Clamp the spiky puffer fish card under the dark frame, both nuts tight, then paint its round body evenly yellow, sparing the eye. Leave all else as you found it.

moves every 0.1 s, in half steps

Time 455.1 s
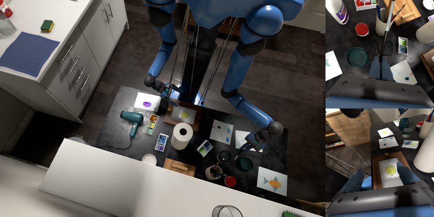C566 R531775387582550473469500405094e514735475 L617774302457585470439497579009e603745385

L576522481516472484500
L574524481518472484500
L572526481520472484500
L570528483520472486500
L568532483520472486500
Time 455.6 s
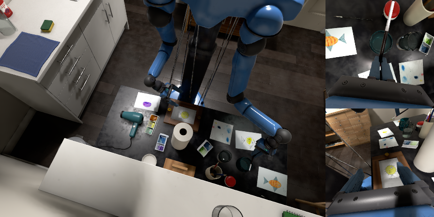C566 R531775387582550473469500405094e514735475 L639782296479595479418494557009e609743376

L568534485520474486500
L566536485522474486500
L564538485522474486500
L564540485522476486500
L564546485522476486500
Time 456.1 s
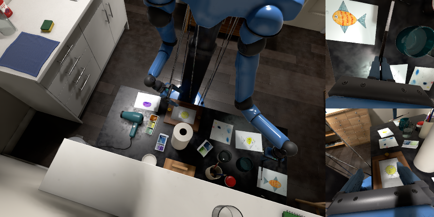C566 R531775387582550473469500405094e515735475 L658793292494600496406496535009e617738363

L560552485524476488500
L552558489522482488500
L542562489516488490500
L528554492512492492500
L514532498
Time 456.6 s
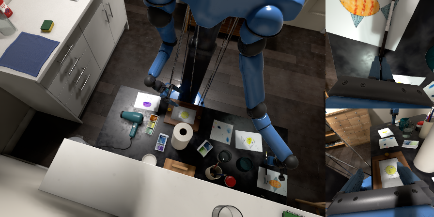C566 R531775386582550473469500405094e515735475 L669808289503599513402500521009e627727347

L502516500
L498512500
L498510500
hold
L500502500
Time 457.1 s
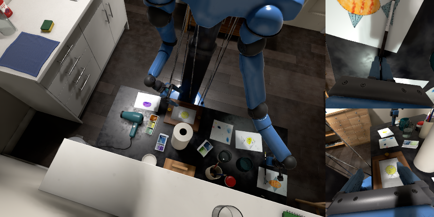C566 R531775387582550473469500405094e514735475 L669811290503599512402500521009e627726346

hold
hold
hold
hold
hold
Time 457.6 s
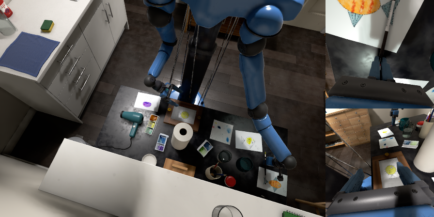C566 R531775387582550473469500405094e514735475 L669811290503599512402500521009e627726346

L502500502
hold
hold
hold
L498498500500500500514
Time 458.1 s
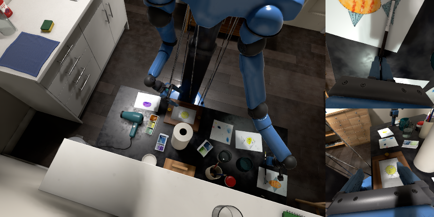C566 R531775387582550473469500405094e514735475 L669811290503599512402500521009e628726346

hold
hold
L500496500
L500480500
L502462500498500498540
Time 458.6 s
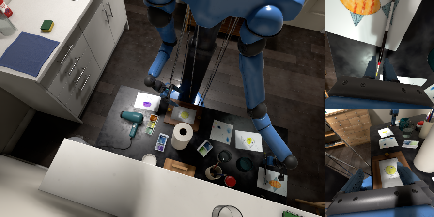C566 R531775386582550473469500405094e514735475 L669809290503599512402500521023e627727347

L502450500488500492540
L500442500478500486540
L496446504474500482540
L496454506472500480531
L494460508472500480500
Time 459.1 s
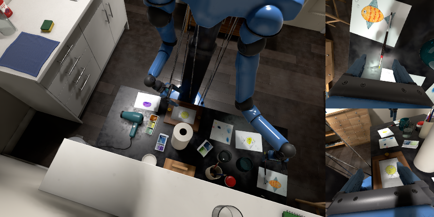C566 R531775387582550473469500405094e514735475 L669795290516598493403517520075e617737362

L494462508474500482500
L496474506482500488500
L500490502
hold
hold
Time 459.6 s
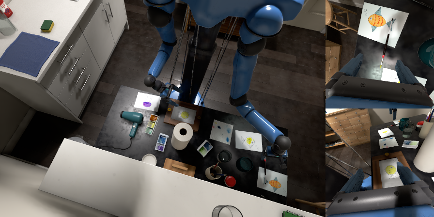C566 R531775387582550473469500405094e514735475 L668789292524595480405528517094e612741371

hold
hold
hold
hold
hold
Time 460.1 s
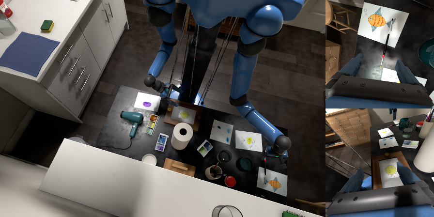C566 R531775387582550473469500405094e514735475 L668789292524595480405528517094e612741371

hold
hold
hold
hold
hold
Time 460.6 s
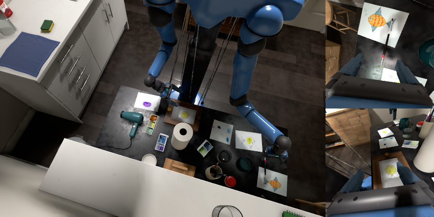C566 R531775387582550473469500405094e514735475 L668789291524595480405528517094e612741371

hold
hold
hold
hold
hold
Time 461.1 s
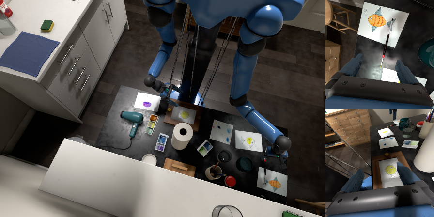C566 R531775387582550473469500405094e514735475 L668789291524595480405528517094e612741371

done
